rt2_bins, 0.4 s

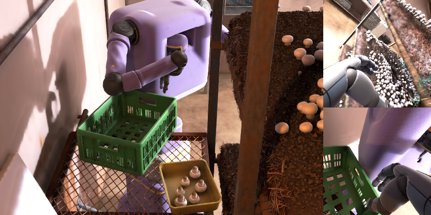R 255 -203 232, -6 -22 -97, -81 59 -8, 26, tips 17 19 105, 26 61 106, 7 61 106. L 494 362 394, 54 -84 -11, -73 -53 43, 83, tips 17 11 104, 26 -92 107, 7 -92 107. Camera 1552 -1401 1168, -64 58 -51, 68 73 -2

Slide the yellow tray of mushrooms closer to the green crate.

0 150 118 134 141 115 185 175 128 128 128 128 128 128 128 128 128 128 128 128 128 128 128 0 128 128 128 128 128 128 128 128 128
